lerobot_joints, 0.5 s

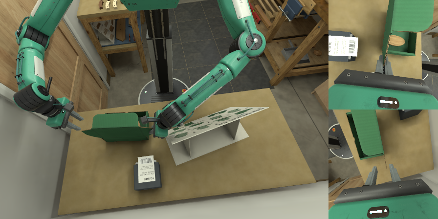R joints 46 45 -45 88 70 -90 -61, 638 -318 249, 3 21 -98, 100 0 4, 36. L joints 61 20 -85 72 87 -54 -45, 641 -14 148, -1 -50 -87, -100 0 1, 2. Torso joints 924. Base. Camera 907 90 876, -46 -6 -89, -1 100 -6
{"right_j1.pos": 46.2, "right_j2.pos": 45.1, "right_j3.pos": -45.1, "right_j4.pos": 88.0, "right_j5.pos": 69.6, "right_j6.pos": -90.3, "right_j7.pos": -60.7, "right_grip.pos": 33, "left_j1.pos": 61.5, "left_j2.pos": 20.0, "left_j3.pos": -85.1, "left_j4.pos": 72.1, "left_j5.pos": 87.1, "left_j6.pos": -54.3, "left_j7.pos": -45.4, "left_grip.pos": 2, "t1.pos": 924.3, "forward.pos": 0.0, "left.pos": 0.0, "turn_left.pos": 0.0}

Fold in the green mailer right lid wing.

{"right_j1.pos": 41.2, "right_j2.pos": 45.2, "right_j3.pos": -37.9, "right_j4.pos": 79.3, "right_j5.pos": 84.5, "right_j6.pos": -86.0, "right_j7.pos": -72.8, "right_grip.pos": 33, "left_j1.pos": 61.4, "left_j2.pos": 20.1, "left_j3.pos": -85.0, "left_j4.pos": 72.2, "left_j5.pos": 87.2, "left_j6.pos": -54.3, "left_j7.pos": -45.6, "left_grip.pos": 0, "t1.pos": 924.4, "forward.pos": 0.0, "left.pos": 0.0, "turn_left.pos": 0.0}
